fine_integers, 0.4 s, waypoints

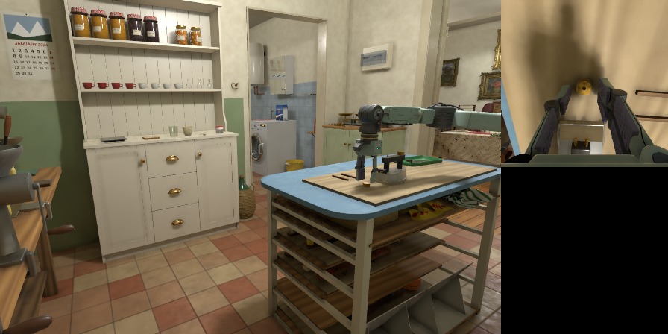R 825 213 831, 0 0 -100, 89 -46 0, 42. Base. Camera 698 1400 1129, 47 -86 -22, -88 -48 -3
82540,21280,83128,26812,16331,-18,4234,0,0,0

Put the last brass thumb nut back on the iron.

82506,21244,81230,26816,16324,-3,4235,4,10,0
